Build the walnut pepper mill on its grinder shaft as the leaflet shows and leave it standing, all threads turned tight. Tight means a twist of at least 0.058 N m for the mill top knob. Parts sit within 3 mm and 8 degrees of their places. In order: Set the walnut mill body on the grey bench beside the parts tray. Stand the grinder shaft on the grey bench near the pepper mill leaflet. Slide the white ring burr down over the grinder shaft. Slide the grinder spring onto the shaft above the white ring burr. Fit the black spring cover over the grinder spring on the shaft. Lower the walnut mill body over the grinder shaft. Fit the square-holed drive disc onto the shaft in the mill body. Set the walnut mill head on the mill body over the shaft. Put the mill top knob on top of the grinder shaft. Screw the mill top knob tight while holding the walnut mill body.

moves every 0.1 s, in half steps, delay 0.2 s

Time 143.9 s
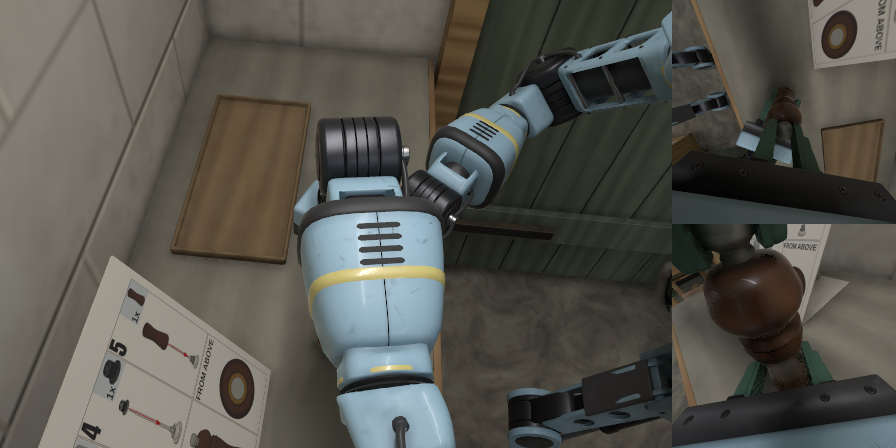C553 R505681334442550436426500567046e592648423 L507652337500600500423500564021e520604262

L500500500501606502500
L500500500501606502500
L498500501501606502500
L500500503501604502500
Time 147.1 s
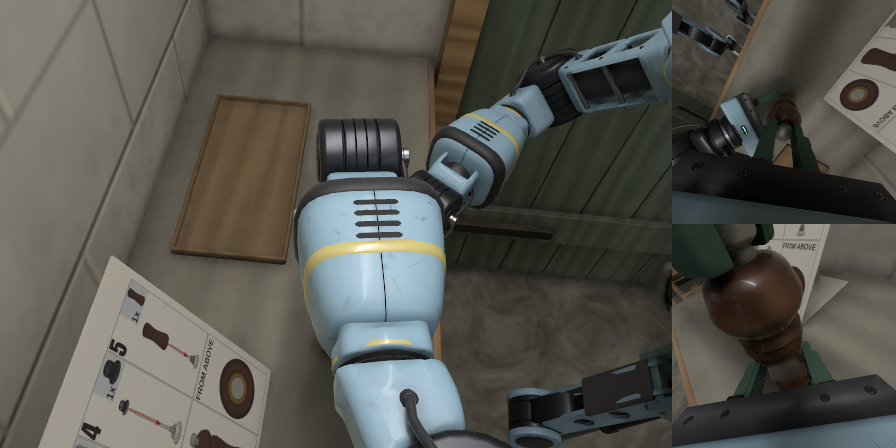C553 R505681334442550436426500568046e592648423 L507653337500600500403500475021e518594261

hold
L500500500
hold
hold
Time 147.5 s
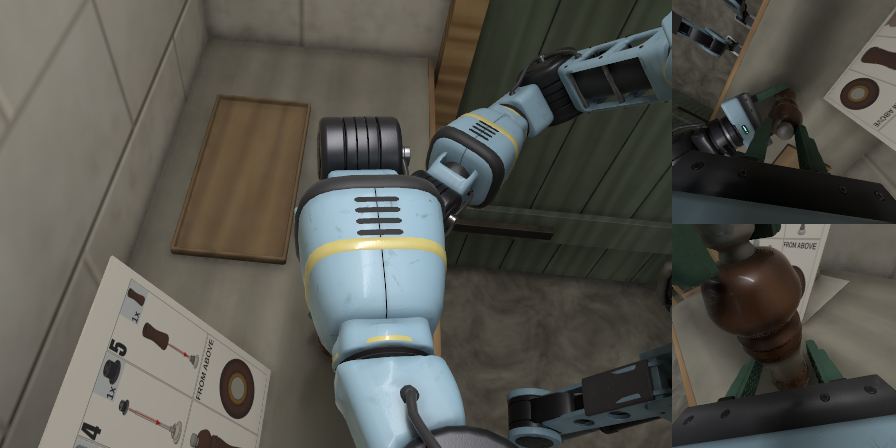C553 R505681334442550436426500567068e592648423 L507653337500600500403500475040e519594261

R510496510 L500490500
R524492527 L500470500
R541486546 L505454496
R554478559 L511446489
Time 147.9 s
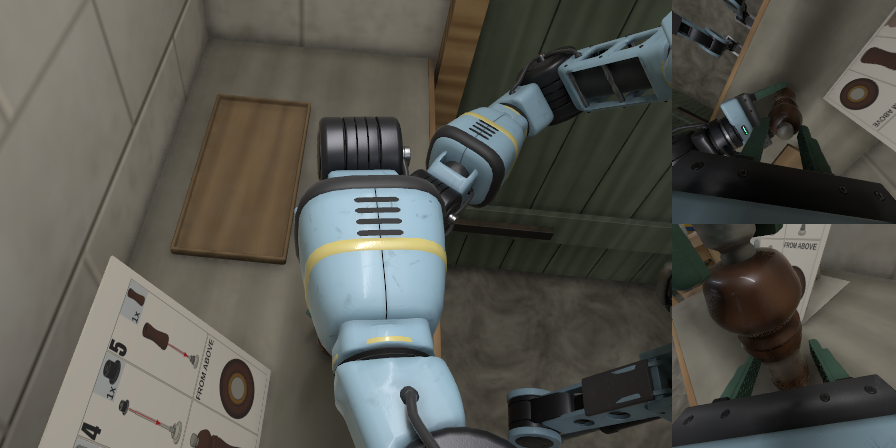C553 R506681336442550436426500567068e594646426 L507651337500600500403500475040e518592261

R559472563 L526452475
R553464558 L539462459
R542468543500500500500 L546472451
R529478531 L546478451
